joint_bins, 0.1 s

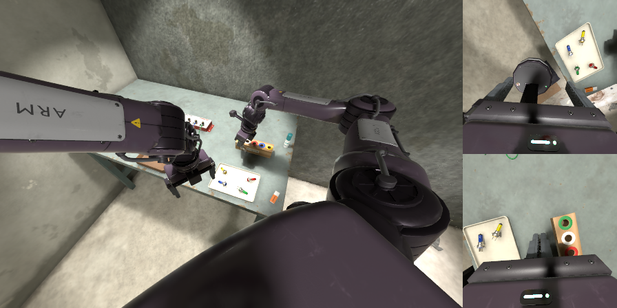R joints 68 67 -79 91 -65 -7 83, 530 -354 900, 24 12 -96, 47 -88 0, 4. L joints 141 -10 -128 109 -30 35 -150, 369 -68 1031, 0 0 -100, 0 -100 0, 110. Torso joints 770. Camera 118 -44 1474, 52 -33 -79, -53 -84 0

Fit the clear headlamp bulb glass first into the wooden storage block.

123 139 131 135 144 133 126 0 128 128 128 128 128 128 128 255 128
